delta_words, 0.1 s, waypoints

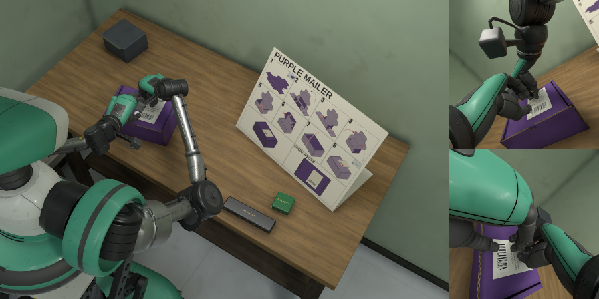R -240 1207 963, -11 99 13, -62 -17 76, 6, tips 15 37 124, 21 58 126, 4 57 125, -12 58 122, -28 61 109. L -263 1172 901, 20 83 53, -27 56 -78, 16, tips 15 -31 125, 24 -62 125, 7 -62 126, -10 -40 66, -21 -39 59. Base. Camera 2103, 0 84 54, 100 0 0

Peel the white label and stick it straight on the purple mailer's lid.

R right 1 down 5 cw 1 open 6t498494501i500500500m500500500l500500500 L left 25 up 21 away 7 tipaway 0 open 4t500502500i500498500m500498500r500500500l500500500 B500500500
